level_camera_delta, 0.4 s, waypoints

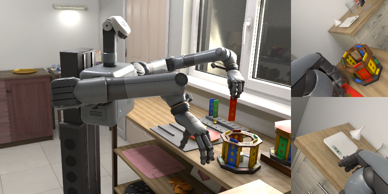R 175 439 909, 0 100 0, 66 0 -75, 96, tips 17 -13 122, 29 106 123, 6 107 125, -18 107 121. L 460 398 1475, 3 100 -9, -21 10 97, 0, tips 17 -40 123, 24 -54 124, 6 -54 124, -14 -43 56. Base. Camera 665, 1 27 96, 100 -2 0

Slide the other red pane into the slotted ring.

R500500500 L492473353501515499500t504473487i499515493m500515492r500500500 B500500500
